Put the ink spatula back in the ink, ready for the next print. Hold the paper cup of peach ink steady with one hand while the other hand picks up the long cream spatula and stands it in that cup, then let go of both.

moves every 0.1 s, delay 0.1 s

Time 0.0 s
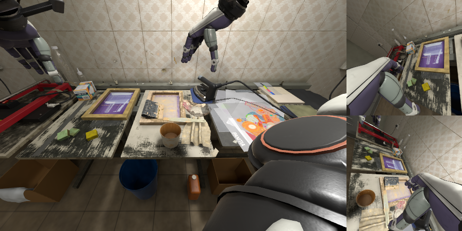C541 R519528347500600500429500571093t515490622i521603619m504605623r487605619l472601598e606489287 L412532333500600500571500429093t515510622i521397619m504395623r487394619l472398598e400514243

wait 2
Ri501500500r500493502l500498501
Ri502500500m501500500r500464501l501481507
Rm502500500r501441485l504457503
Ri502500500m502500500r503437465l509439482
Rr505459461l509450468
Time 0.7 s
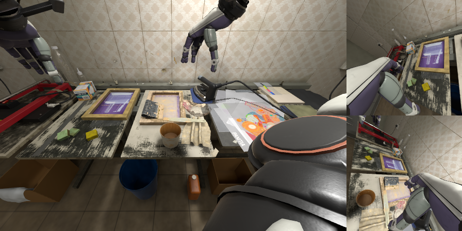C541 R519528347500600500429500571093t515490622i523603619m505605623r487573621l472584605e606489287 L412532333500600500571500429093t515510622i521397619m504395623r487394619l472398598e400514243

Rr503482470
Rr501497490l503491483
Rr500499493l502498494
R503504500501500501500t500504500i500497501m500496500l501499497 L504503498502500498500
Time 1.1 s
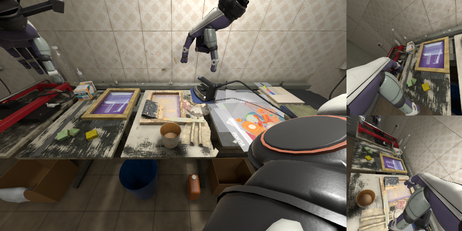C541 R519528347500600500429500571093t515490622i524603619m506605623r491532582l481533573e606489287 L412532333500600500571500429093t515510622i521397619m504395623r487394619l472398598e400514243

R506512501503501503500t500507500i500494502m500493500 L511510495505501495500
R510518502505501504500t500510500i500491503m500490500 L517516493507501492500
R513522503506502505500t500511500i500492502m500489500 L520520491509501489500
R514526504507502506500t500511500i500491502m500489500 L523523490510502487500
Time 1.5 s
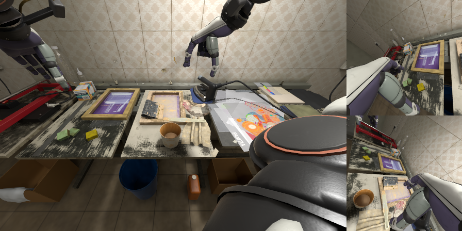C541 R522533348496600504430494571087t515497622i524598621m506599623r491532579l481532571e609492284 L417536331507600507570500429093t515510622i521397619m504395623r487394619l472398598e397519241

R515529505508502506500t500512500i500491501m500488500 L525525490511502487500
R516530505509502507500t500510500i500490501m500488500 L525526490511501487500
R517531505509502507500t500508500i500489500m500488500 L525526489511501487500
R517531504508502507500t500506500i500489500m500489500 L525526489511502487500e493535480
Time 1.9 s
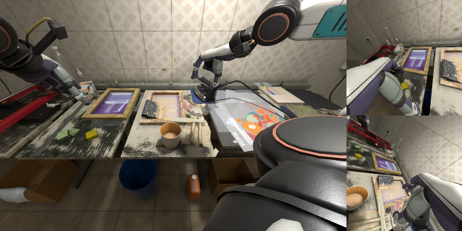C541 R528546350486598516434479572061t515510622i524587623m506585623r491532578l481532571e614497274 L429547328526594522568498427093t515510622i521397619m504395623r487394619l472398598e392534234

R517532504508503507500t500505500i500489500m500489500 L526526490511502487500
R517532505509503507500t500505500i500489500m500495500 L526526490511502487500
R517532504509502506500t500506500i500495500m500495500 L526526490511502487500
R517532504508502506500t500507500i500495500m500496500 L526527490511502486500
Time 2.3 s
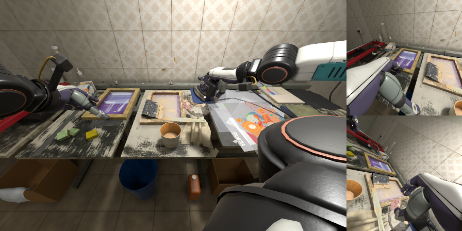C541 R535560353476592530440462570041t515517622i524573623m506572623r491532578l481532571e618506267 L441558324545581537566498425093t515510622i521397619m504395623r487394619l472398598e390551225

R515533504508502507500t500508500 L526527491512502486500
R513534504508502507500t500501499i499496500m500496499l501500500 L525527491512501487500
R512535503508502506500t501511497i499492499m500493498r500499496l501499497 L526527490511501487500
R510535502508502506500t500502500i500499500m501500500r500500499l501500500 L526527491511502487500e519540475
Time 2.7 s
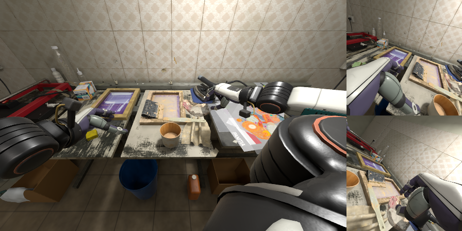C541 R541574355467585542447447566029t515524622i524568623m506568623r491532578l482532571e622530259 L453570320561563549563498423093t515510622i521397619m504395623r487394619l472398598e394570215

R508535501508502507500t500505500i500499500m500499500r500500499 L526528494511502487500e523539476
R506531500506502506500t499498501i500504500m500504501r500500501 L523525497510501489500e525535480
R503523500504501504500 L518519500508501491500e522527486
R502517500504501503500i500502500e496513498 L514515501506501493500
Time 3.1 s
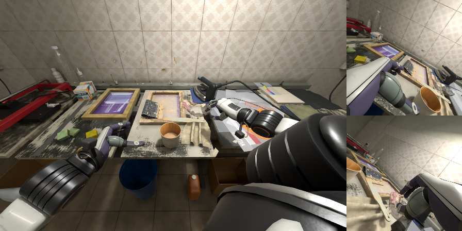C541 R544591357460574554455433560024t515528622i523567623m506566623r491532578l482532570e618554251 L466582317573539556561500421093t515510622i521397619m504395623r487394619l472398598e406590203

R502515500504502503500e498506501 L513515502505501493500
R503517500504502503500e499505501 L516518504505501494500
R503519500503501502500e498507503 L519521508504500496500
R502518500502500501500e499505504 L517519510
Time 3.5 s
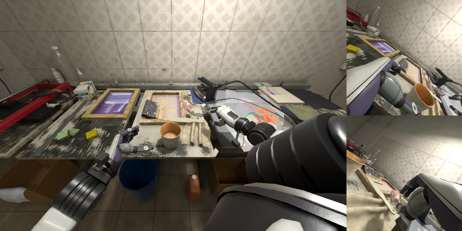C541 R545597357458570558459428557026t515527622i523568623m506568623r491531578l482532570e618556252 L471588319577529557560500420093t515510622i521397619m504395623r487394619l472398598e413597201

R502514501e500502506 L513515509500500499500
R501508500500500500500e501499504 L508508505
Re500500501
hold
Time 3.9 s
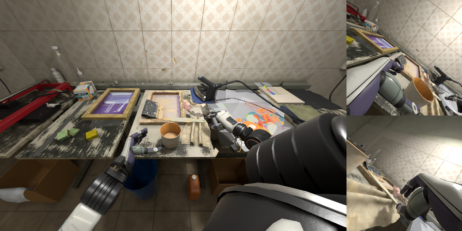C541 R546603357458568560460427555026t515527622i523568623m506568623r491531578l482532570e617557254 L478594322578526557559500420093t515510622i521397619m504395623r487394619l472398598e420602203

hold
hold
R499503502 L508505506
R497507504 L517510512
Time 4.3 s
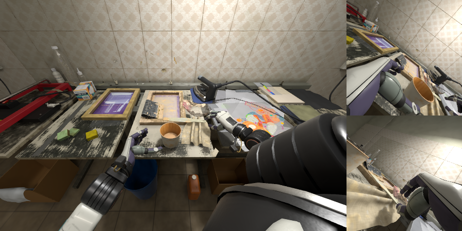C541 R546603357458568560460427556026t515527622i523568623m506568623r491531578l482532570e617557253 L478594322578526557560500420093t515510622i521397619m504395623r487394619l472398598e420602203

R497509505e499504509 L522512516
R498508504e500501510 L523511517
R496507504e500502509 L523509516
R496506506e499504509 L522508515
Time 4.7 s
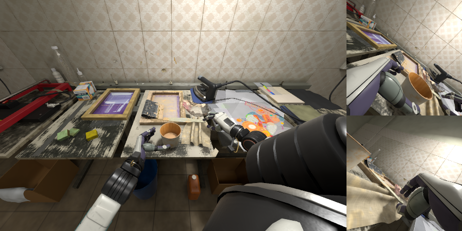C541 R545607359458568560460427556026t515527622i523568623m506568623r491531578l482532570e617559257 L486599329578526557559500420093t515510622i521397619m504395623r487394619l472398598e430606209

R496505507e498505509 L518506513
R495503507e498505509 L514504510t500498500i500501501m500502500r500502500l500501501
R494501508e498506506 L508502505t500495500i500504501m500505500r500505500l500503502
R494500508e497507506 Lr500505500
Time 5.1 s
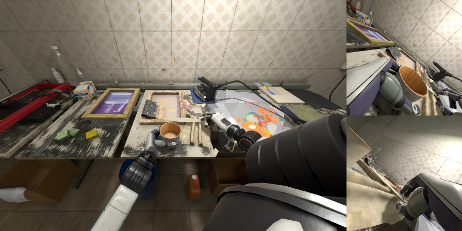C541 R542609362458568560460427555026t515527622i523568623m506568623r491531578l482532570e616561261 L495602335578526557559500420093t515509622i521397619m504395623r487395619l472399598e438608215

R495500507e497507505 Lt500496500i500499500m500505500r500505500l500503502
R495500505 Lt500496500m500505500r500505500l500503502
R497500503 Lt500495500m500505500r500505500l500504502
Lm500505500r500504500
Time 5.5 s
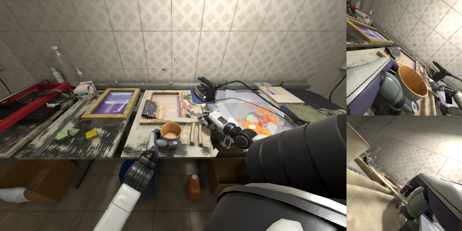C541 R540609365458568560460427556026t515527622i523568623m506568623r491531578l482532570e615564263 L495603335578526557560500420090t515504622i521397619m504401623r488401620l472402601e439608215

Lt500501500m500505500r500504500l501504502
Lt500497500i500502500m500501500r500500499l500501500
Lt500491501i500504501m500502500r500499500
Lm500501500
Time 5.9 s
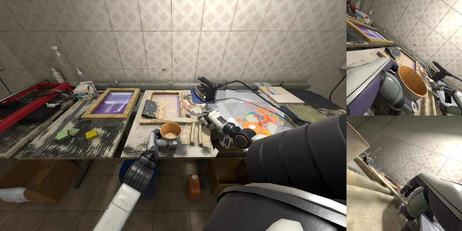C541 R540609365458568560460427556026t515527622i523568623m506568623r491531578l482532570e615565263 L495602335578526557560500420087t515503622i521398619m504404623r488406619l472407603e439608215

Rt500502500m500499500 Li500503501m500503500
Rt500505500i500496500m500495500 Lm500504500r500501500
L500500500t500494500
Rt500504500i500496500m500495500
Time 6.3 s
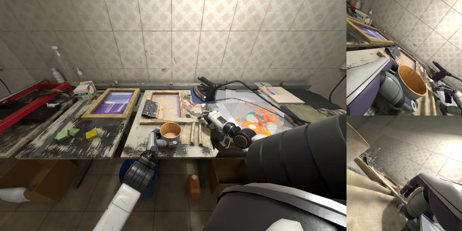C541 R540609365458568560460427556021t515529622i523566623m506565623r491531578l482532570e615565263 L495602335578526557560500420084t515500622i521399620m504403623r488405619l472406602e439608215

Rt500504500i500496500m500495500
Ri500496499m500495500
Rt500504500i500496499m500495500
Rt500504500i500497499m500495500
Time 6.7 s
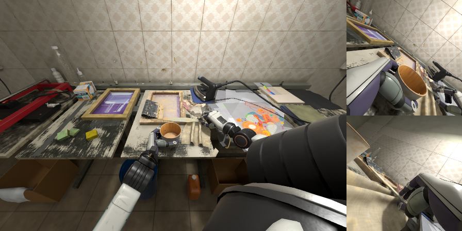C541 R540609365458568560460427556012t515534622i523561622m506560623r491531578l482532570e615565263 L495603335578526557560500420084t515501622i521399620m504403622r488406619l472406602e439608215

Rt500504500i500499500m500495500
Rt500499500m500495500
Rt499500500i500503501m500499500
Rt500508497i500501500m500497498r500499498l500500499
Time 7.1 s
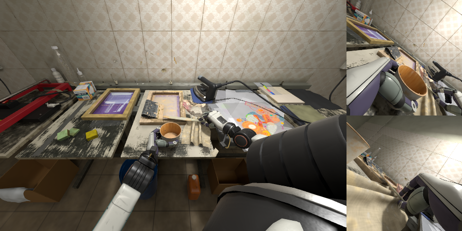C541 R540609365458568560460427556007t515535622i523560622m506555623r491531578l482532570e615565263 L495603335578526557560500420084t515501622i521399620m504403622r488406619l472406602e439608215

Rt501516494i499497499m500493496r500499496l501499497
Rt503521491i499492497m499490494l502499496
R500498501t502516493i499491498r500499496l502500496
R500491505t501515493i499490497m499490495r500499496l502500496
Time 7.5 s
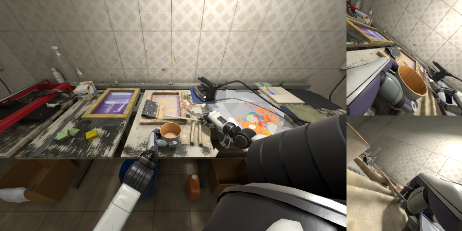C541 R540609366458568560461427556001t516541620i523561622m506553622r491530575l483531566e615565263 L495603335578526557560500420084t515501622i521399620m504403622r488406619l472406602e439608215

R499483511m500491496r500499496l501499496
R497475517m500492496r500499496l501499496
R495468521r500499496l501499496
R492463523501499500500
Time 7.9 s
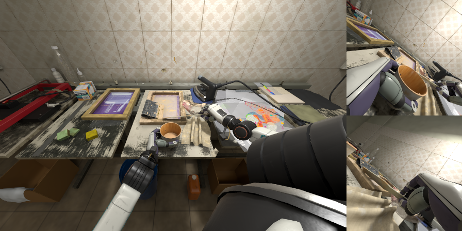C541 R539600371458568560460427556000t516541620i523559622m507553622r492529571l483530562e614566265 L495603335578526557560500420084t515501622i521399620m504403622r488406619l472406602e439608215

R490461522502498499500i499494498m499490495r500499496l500500497 Lt501492501m500504501
R492464516505496498500
R495470509508493498500t500513495i499495499r500499496
R496472506510491498500e519424535
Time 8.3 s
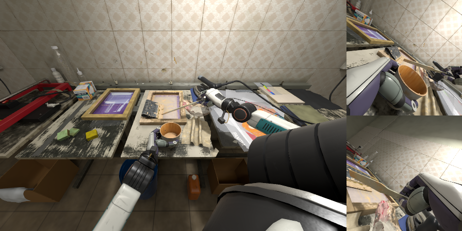C541 R536584380456566561456425549000t516542620i523558621m508554623r492528568l483530558e613567272 L495603335578526557560500420084t515501622i521399620m504403623r488406619l472406602e439608215

R494469503511489497500m497488494r500500497l500501499e507436530
R494466499512488497500e502447520 Le500500499
R494467494513488497500
R496470490513488497500r500501498
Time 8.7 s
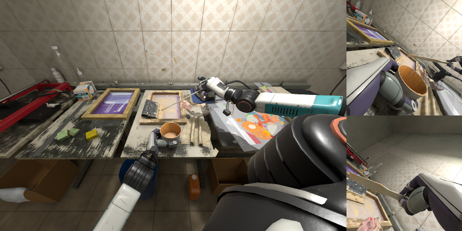C541 R533570380448557563446421527000t515542620i523558622m506554623r492528565l483531557e618537285 L495603335578526557560500420084t516501622i521399620m504404623r488406619l472406602e439608215

R497474485512488496500 Lt499493500
R498478482512488496500
R498480479513487497500
R498482478513487497500
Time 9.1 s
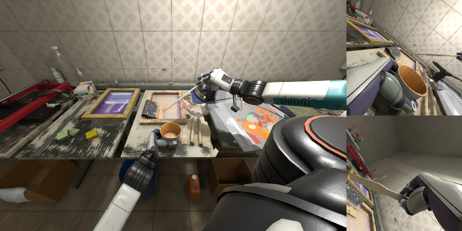C541 R531559373439548563438421501000t515542620i523558622m506554623r492529564l483531556e618525284 L495603335578526557560500420084t515501622i521399620m504404623r488406619l472406602e439608215

R497484476512488496500
R497485475512488496500
R498485475512488497500
R497486476511489497500
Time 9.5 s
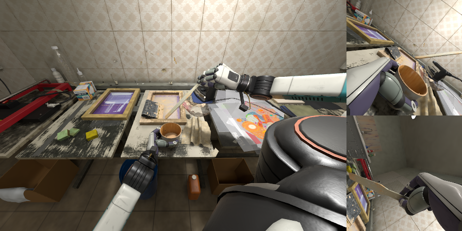C541 R529550361429539559436429471000t515542620i523558622m506554623r492529564l483531556e619518280 L495603335578526557560500420084t515501622i521399620m504404623r488406619l472406602e439608215

R497488479509491498500
R498491483507492498500
R499493488505494499500t500512495m499488493r500500498
R499495492503496499500
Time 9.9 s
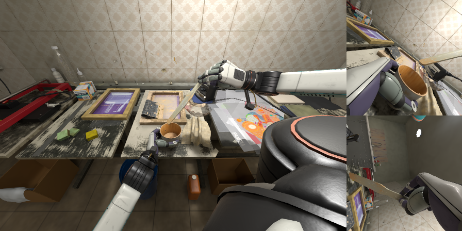C541 R528546354424536555438435456000t515542620i523558622m506554623r492529564l483531556e619516277 L495603335578526557560500420084t515501622i521399620m504404623r488406619l472406602e439608215

hold
hold
hold
R502512498503500500500
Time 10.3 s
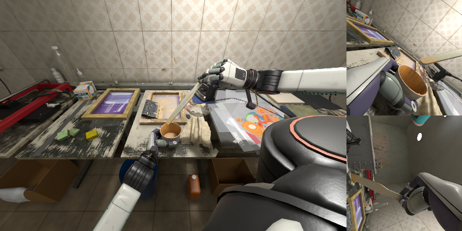C541 R528546352423535553438436454000t515542620i523558622m503553622r492529564l483531556e619515277 L495603335578526557560500420084t515501622i521399620m504404623r488406619l472406602e439608215

R504524495505501500500
R502529492506501499500
R497531489507501498500
R493531489506501499500e502516501
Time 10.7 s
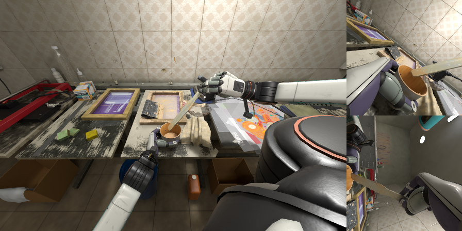C541 R529556350424532557437441449000t515542620i523558622m503553622r492529564l483531556e619518277 L495603335578526557560500420084t515501622i521399620m504404623r488406619l472406602e439608215

R492529491503500499500e501517504
R492526494501500499500e499513508
R493523496
R494519498
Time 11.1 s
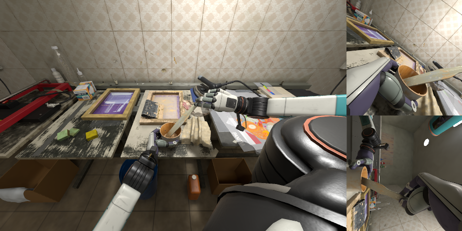C541 R525569346425530559437444447000t515542620i523558622m503553622r492529564l483531556e620525279 L495603335578526557560500420084t515501622i521399620m504404623r488406619l472406602e439608215

R496514499
R498508499t500511495i499494498
hold
hold
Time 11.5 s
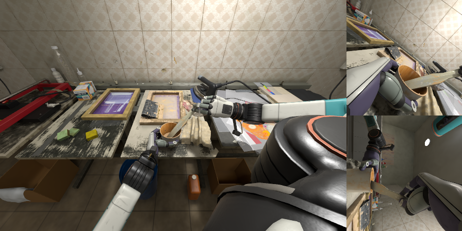C541 R524574346425530559436444447000t515541620i523558622m503553622r492529564l483531556e619528282 L495602335578526557560500420084t515501622i521399620m504404623r488406619l472406602e439608215

hold
hold
R501500500t500509496i500496499m502490495
R501501501t500503499i500499500m501497499r500500499 Lt501494501i499501501m500503500
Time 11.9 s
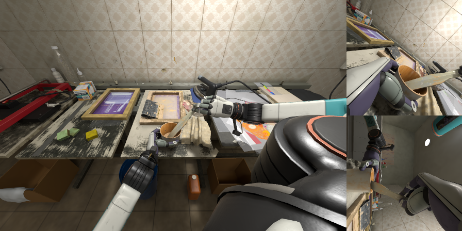C541 R524574346425530559436444447000t514541620i522557621m504553622r492529564l483531556e619528282 L495603335578526557560500420084t515501622i521399620m504404623r488406619l472406602e439608215

R502501501t500499500i500501500m499500500r500499500 Lt500498500i500501500m500501500
R502501501m498501500r499500500 Lt500501500i500501500m500499500
Rt500499500i500501500r500500499 Li500501500r500499500l500499500
R501499500t500499500i500501500m500501500r500501500 Lt500501500i500501500m500498500r500498500
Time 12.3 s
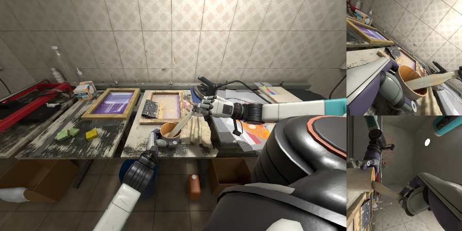C541 R524575346425530559436444447002t515539621i523559622m504555623r492528564l483531557e619528282 L495602335578526557560500420086t515502622i521398620m504403623r488406619l472406602e439608215

R504496499t500497500i500503500m499503500 Lt500501500l500498499
R508493497t500490500i500508500m500509500r500500503l500500504 Lt500503500m500496500r500496500l500497499
R513490495t500487501i501513501m501514500r500499506l500500505 Lt500507500m500494500r500494500l500495497
R518487495t500488501i501512501m502512500r499501510l500500506 L499499499t500507500i500499500m500494500r500491500l500494497
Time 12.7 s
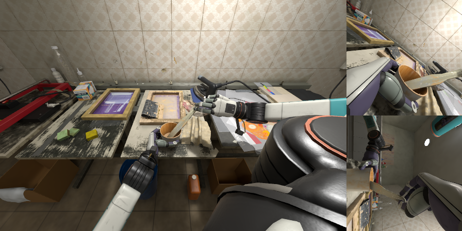C541 R527572346425530559436444447013t515534621i523564622m503560623r492529566l483531558e619526280 L495603335578526557560500420089t515504622i521399619m504400623r488402619l472404601e439608215

R523485496m502508500l500501509 L495497496i500498500
R528486497r499503507 L489495491
R533488501i500499500m501502500l499501506 L482493487
R536491505l500500504 L477490483
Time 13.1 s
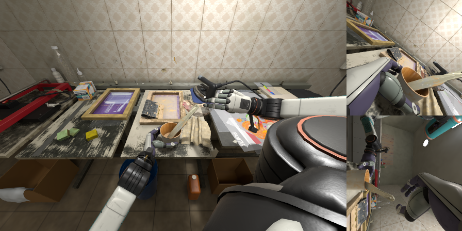C541 R538566344425530559436444447032t515525622i524574623m505571623r491531576l482532567e620521273 L492601332578526557560500420093t515510622i521397619m504395623r487394619l472399598e436608213

R534494507i500498500r500500501l500501502 L473486480e470490482
R530495507i500498500l500501502 L470482477e466486480
R525496507 L471481478e468485481
R520497505 L475482481
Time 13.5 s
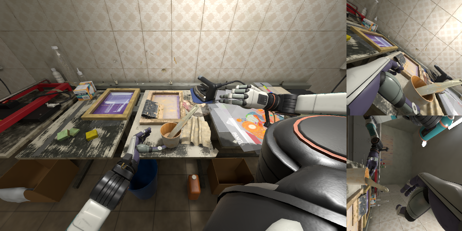C541 R553564347425530559436444447032t514524622i524571623m506571623r491531578l482532570e621518270 L479595323577526558560500420093t515510622i521397619m504395623r488394619l472398598e424604205

R511499503 L480484485
R504500501 L485487489
L492493494
hold
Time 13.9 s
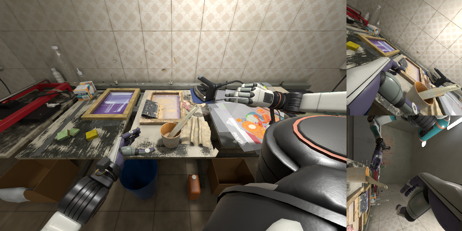C541 R557563348425530559436444447032t514524622i524571623m506571623r491531578l482533570e620517270 L471588317577526558560500420093t515510622i521397619m504395623r488394619l472398598e414598199

hold
hold
hold
hold
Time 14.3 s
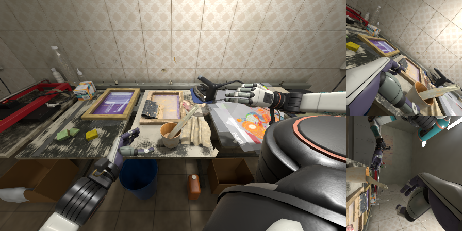C541 R557563348425530559436444447032t514524622i524571623m506571623r491531578l482533570e620517270 L471588317578526557560500420093t515510622i521397619m504395623r488394619l472398598e414598199

hold
hold
hold
hold
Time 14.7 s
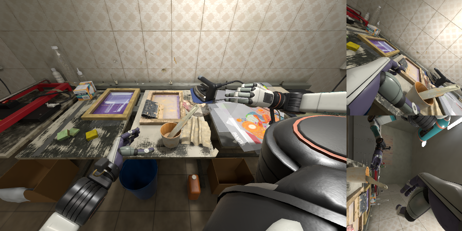C541 R557563348425530559436444447032t514524622i524571623m506571623r491531578l482533570e620517270 L471588317578526557560500420093t515510622i521397619m504395623r488394619l472398598e414598199

hold
hold
hold
hold
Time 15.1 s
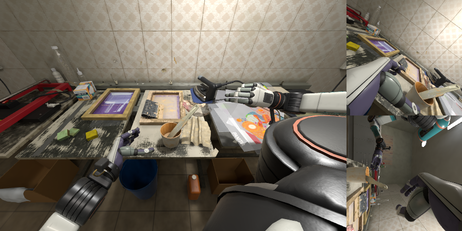C541 R557563348425530559436444447032t514524622i524571623m506571623r491531578l482533570e620517270 L471588317578526557560500420093t515510622i521397619m504395623r488394619l472398598e414598199

hold
